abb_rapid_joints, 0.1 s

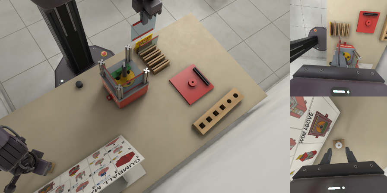R joints 94 55 -126 70 -59 13 -14, 514 -455 868, 0 0 -100, -85 -53 0, 44. L joints 139 38 -119 126 -71 32 -100, 379 140 1130, 0 0 -100, 100 -7 0, 2. Torso joints 790. Base. Camera 767 -237 1783, -23 27 -93, 64 77 7
T_ROB_R: MoveAbsJ [93.6,55.2,-126.0,69.8,-59.0,12.6,-14.4], vmax, fine, tool0;
T_ROB_R: g_MoveTo 44.3;
T_ROB_L: MoveAbsJ [139.3,38.2,-118.9,126.3,-71.0,32.3,-100.2], vmax, fine, tool0;
T_ROB_L: g_MoveTo 1.7;
Set_torso [789.9];
Set_base [0.0,0.0,0.0];

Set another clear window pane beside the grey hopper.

T_ROB_R: MoveAbsJ [93.6,55.2,-126.0,69.8,-58.9,12.6,-14.4], vmax, fine, tool0;
T_ROB_L: MoveAbsJ [137.4,30.0,-114.5,123.4,-68.1,34.2,-92.9], vmax, fine, tool0;
T_ROB_L: g_MoveTo 0.0;
Set_base [0.0,-0.1,0.0];
